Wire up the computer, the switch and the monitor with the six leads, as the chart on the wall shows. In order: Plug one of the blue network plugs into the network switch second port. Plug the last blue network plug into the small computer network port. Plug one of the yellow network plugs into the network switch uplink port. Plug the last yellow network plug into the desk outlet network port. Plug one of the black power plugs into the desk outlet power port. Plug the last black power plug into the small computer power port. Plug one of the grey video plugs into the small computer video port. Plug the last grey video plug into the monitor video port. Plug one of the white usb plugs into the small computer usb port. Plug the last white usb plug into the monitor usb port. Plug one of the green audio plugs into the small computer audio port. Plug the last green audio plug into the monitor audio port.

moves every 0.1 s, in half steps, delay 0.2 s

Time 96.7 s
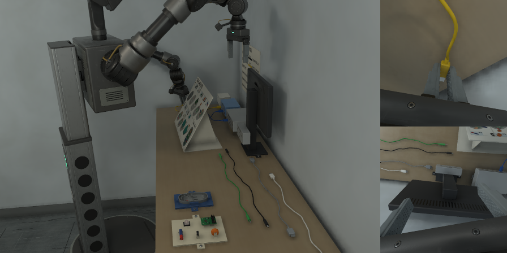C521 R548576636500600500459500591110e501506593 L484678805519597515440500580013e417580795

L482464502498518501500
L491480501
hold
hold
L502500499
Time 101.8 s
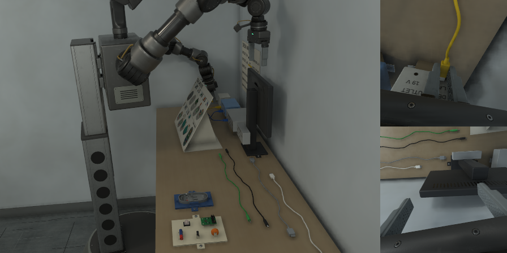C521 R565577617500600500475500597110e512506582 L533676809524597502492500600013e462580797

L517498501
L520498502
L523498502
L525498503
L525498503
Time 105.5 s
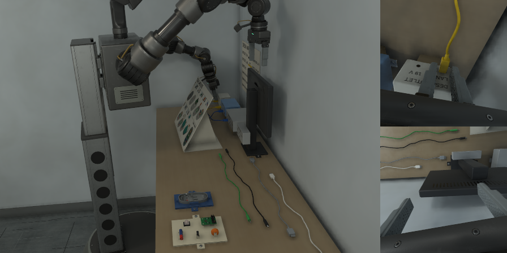C521 R565577617500600500475500597110e512506582 L535672809522598501493501600023e465579795

L497466450494520502506
L498466430490526504500
L497460412490534506504
L496454396486542509500e518464491
L494446386485546510505e525460480
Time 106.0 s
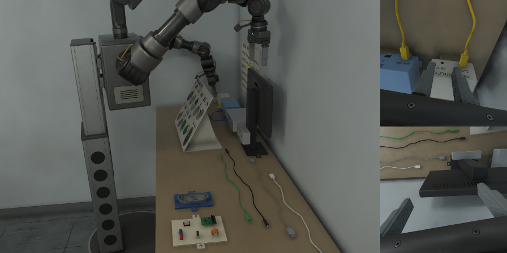C521 R565577617500600500475500597110e512506582 L534664797519598493509505599033e463573797

L493438379486548511500e532456475
L490434376487550513504e539458468
L489432374488552515500e547454458
L489436377489552516500e553454450
L490436376491552515500e561452436
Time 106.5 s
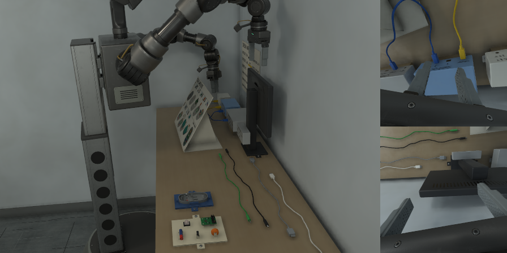C521 R565577617500600500475500597110e512506582 L531649768504597477546518587042e469563792

L490434376491552515500e562440423
L490434379493552516500e561434412
L487434383495550515503e558434404
L484440392497546514500e550436403
L480446401497542514500e542446405
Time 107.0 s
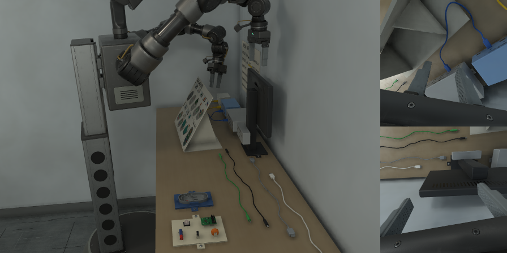C521 R565577617500600500475500597110e512506582 L528633738481595475576531558042e482550776

R498500501 L478452410498540515500e536454404
L476456413498540515500e531452395
L474456414501540516500e525450385
L473460423501536516500e520458388
L477466437502528515500
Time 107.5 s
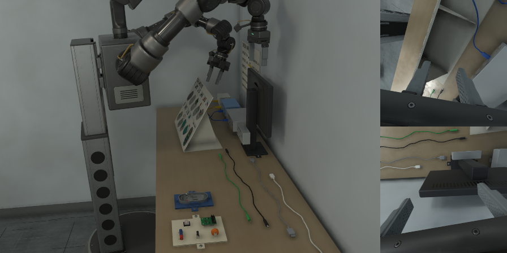C521 R565577618500600500475500597110e512506582 L523621715461591484587542527045e492536751

L483478459502520511500
L492490479
hold
hold
hold
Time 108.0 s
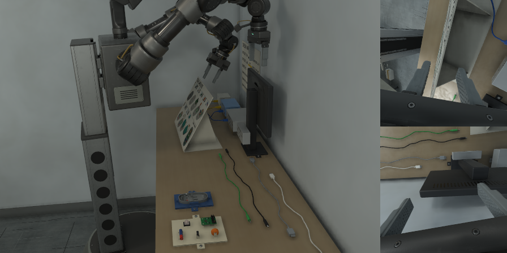C521 R565577617500600500475500597110e512506582 L519614703451587494586549512045e495529731

L490514499
L479530497
L472544497
L472546497498500501500
L473542498
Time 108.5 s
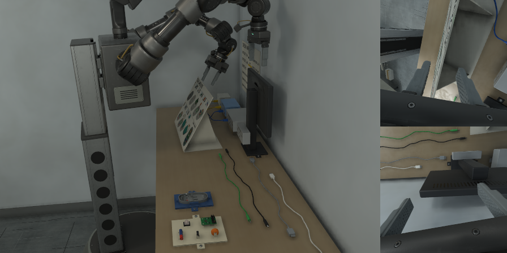C521 R565577617500600500475500597110e512506582 L516618703451587493586549512045e495531734

L476536496
L486522497
L493508497
hold
hold
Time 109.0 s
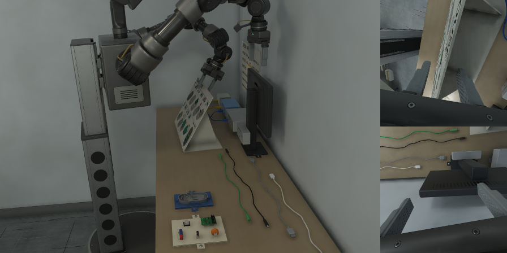C521 R565577617500600500475500597110e512506582 L511627702451587493586550512045e497538741

hold
L500500500501500502460
L500500500501500502460
L500500500500500500460
L500500500500500500469
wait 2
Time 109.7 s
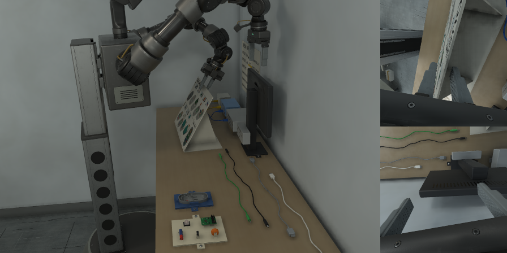C521 R565577617500600500475500597110e512506582 L511627702450587493586550512016e497538740

hold
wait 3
L498500501
L492498503
L489496505
L487496506500500500500
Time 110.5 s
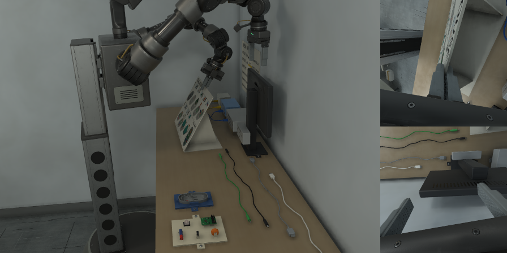C521 R565577617500600500475500597110e512506582 L511627702450587493586550512003e497538740

L489494505
L488494503
L488494503
L488496503
L488496503
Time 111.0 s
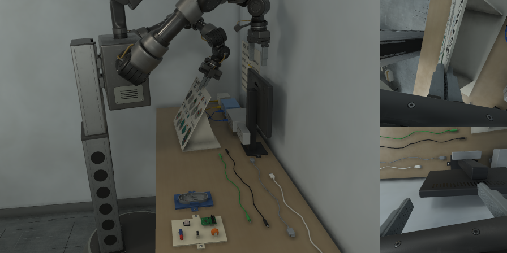C521 R565577617500600500475500597110e512506582 L508626703451587493586549512003e496537744

L488498503
L486498504
L486498504
L486498504
L488498503499500503500
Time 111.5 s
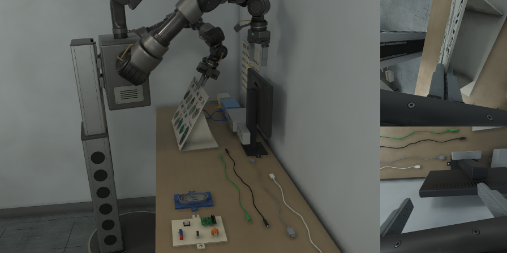C521 R565577617500600500475500597110e512506582 L505626704451587493586549512003e494537747

L488500503
L489504505
L490506504
hold
hold
